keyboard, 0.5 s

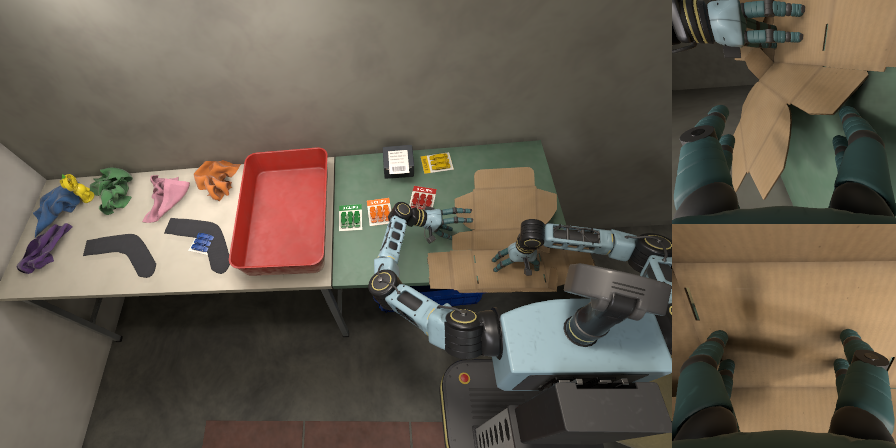R 423 1375 603, 0 100 1, -100 0 4, 112, tips 19 -66 131, 19 67 131, -19 67 131, -19 -67 131. L 244 1304 733, 92 39 -4, -39 92 2, 112, tips 18 66 131, 19 -66 131, -19 -66 131, -19 66 131. Base. Camera 1390, -13 85 51, 99 15 0

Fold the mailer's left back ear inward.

R> x9 thumb 0 0 1 middle 0 -1 0 ring 0 2 0 L> d4 r32 s37 l5
